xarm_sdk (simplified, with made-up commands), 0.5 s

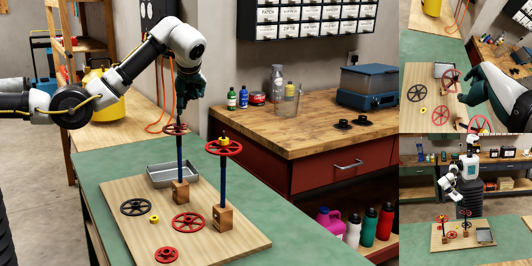R 642 -286 354, -11 11 -99, 71 71 0, 23, tips 15 20 124, 15 73 125, 7 43 74, -10 40 66, -21 39 59. Base. Camera 129 -1136 650, 52 78 -35, 83 -56 -1
arm.set_servo_cartesian([642.0, -286.0, 354.3, -179.9, -9.0, 134.8])
arm.set_gripper_position(204)
arm.move_thumb(14.8, 20.3, 124.4)
arm.move_index(14.8, 73.3, 125.4)
arm.move_middle(6.6, 43.4, 74.1)
arm.move_ring(-10.1, 40.1, 65.9)
arm.move_little(-21.0, 39.3, 59.3)
base.move(0.0, 0.0, 0.0)

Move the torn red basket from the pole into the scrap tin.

arm.set_servo_cartesian([656.7, -241.6, 349.2, -180.0, -10.4, 141.7])
arm.move_thumb(15.0, 20.5, 124.4)
arm.move_index(14.7, 73.3, 125.5)
arm.move_middle(6.5, 43.5, 74.2)
arm.move_ring(-10.2, 40.1, 66.0)
arm.move_little(-21.4, 39.4, 59.1)
base.move(-0.1, -0.2, 0.0)
